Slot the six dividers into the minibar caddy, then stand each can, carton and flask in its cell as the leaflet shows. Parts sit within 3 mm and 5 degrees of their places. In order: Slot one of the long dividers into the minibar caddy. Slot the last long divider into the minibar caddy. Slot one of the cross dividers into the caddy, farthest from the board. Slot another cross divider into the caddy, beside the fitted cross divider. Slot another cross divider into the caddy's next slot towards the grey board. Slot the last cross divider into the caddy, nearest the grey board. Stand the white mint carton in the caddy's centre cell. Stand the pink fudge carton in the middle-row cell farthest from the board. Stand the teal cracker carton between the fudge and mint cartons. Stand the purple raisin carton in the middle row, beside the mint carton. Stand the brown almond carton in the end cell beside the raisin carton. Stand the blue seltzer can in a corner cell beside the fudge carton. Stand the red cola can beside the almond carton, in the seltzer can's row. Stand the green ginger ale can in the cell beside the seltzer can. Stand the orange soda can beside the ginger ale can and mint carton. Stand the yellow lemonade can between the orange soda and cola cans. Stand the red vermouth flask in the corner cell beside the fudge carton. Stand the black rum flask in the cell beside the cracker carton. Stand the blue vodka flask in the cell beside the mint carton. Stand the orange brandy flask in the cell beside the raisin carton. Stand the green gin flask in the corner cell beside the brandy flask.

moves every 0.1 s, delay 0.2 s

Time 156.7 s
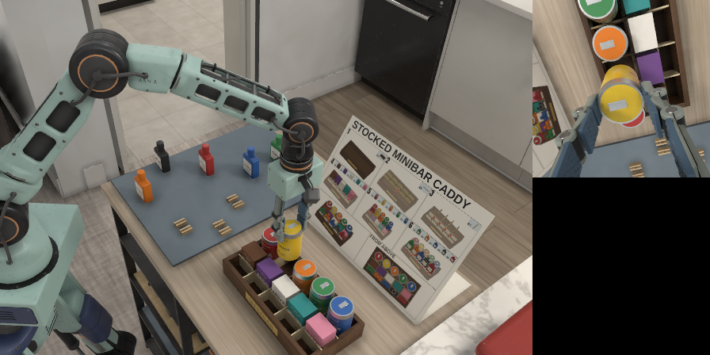C542 R517714442499600500418499443049e435612439

R500529501501501499500
R500528500
R500520499500500500500
R499513500
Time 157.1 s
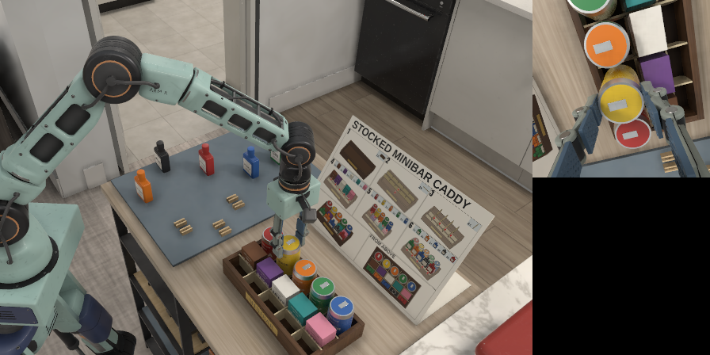C542 R517728443500600500418500443049e439616441

R500506500
R500502500
hold
hold
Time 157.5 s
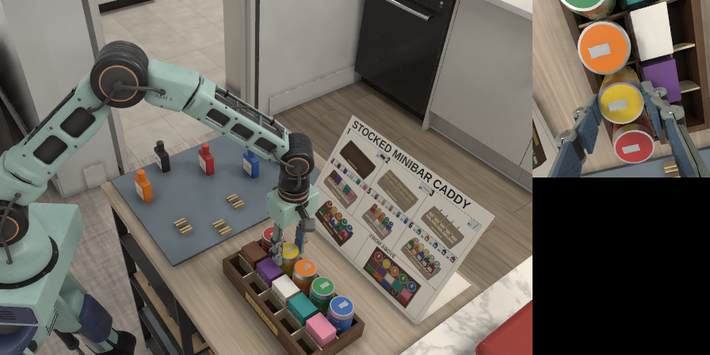C542 R517733442499600500418499443049e442618441

R500501500500500500520
hold
hold
hold
hold
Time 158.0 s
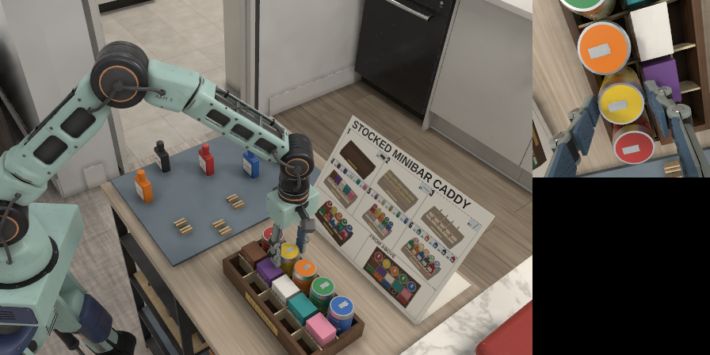C542 R517733442499600500418499443064e442618441

hold
R500496500
R500490501
R498480505
R494469511
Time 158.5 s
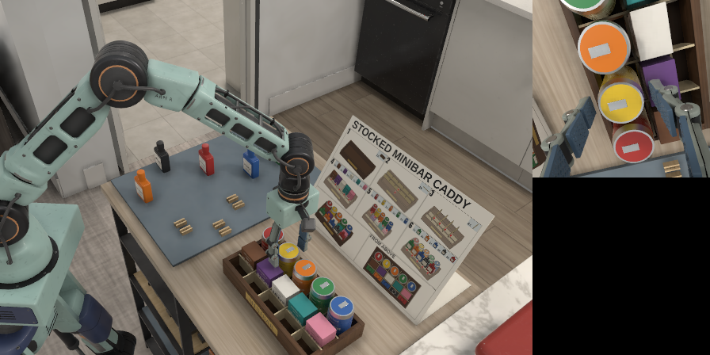C542 R517732442499600500418499443069e441618441

R487467521
R481473532
R477483541500501500500
R474492545
